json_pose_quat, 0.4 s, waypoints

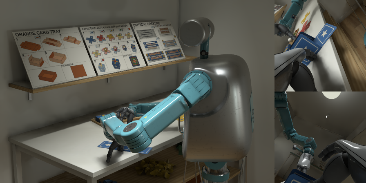R 452 1 112, -9 84 -54, 18 54 82, 70, tips 16 4 124, 21 89 126, 4 90 125. L 449 135 5, 18 3 -98, 2 100 3, 96, tips 15 28 114, 21 -121 114, 4 -124 115. Base. Camera -190 1772 740, 30 -92 -24, -95 -31 1
{"right": {"position": [0.452, 0.001, 0.112], "rotation": [0.083, -0.058, -0.874, -0.474], "gripper": 0.070, "thumb": [0.016, 0.004, 0.124], "index": [0.021, 0.089, 0.126], "middle": [0.004, 0.090, 0.125]}, "left": {"position": [0.449, 0.135, 0.005], "rotation": [0.088, 0.014, 0.996, 0.015], "gripper": 0.096, "thumb": [0.015, 0.028, 0.114], "index": [0.021, -0.121, 0.114], "middle": [0.004, -0.124, 0.115]}, "base": [0.000, 0.000, 0.000]}

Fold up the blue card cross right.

{"right": {"position": [0.452, 0.032, 0.083], "rotation": [0.087, -0.060, -0.878, -0.468], "gripper": 0.071, "index": [0.021, 0.090, 0.126], "middle": [0.004, 0.089, 0.125]}, "left": {"position": [0.449, 0.141, 0.001], "rotation": [0.086, 0.013, 0.996, 0.025], "index": [0.021, -0.120, 0.114], "middle": [0.004, -0.120, 0.116]}}
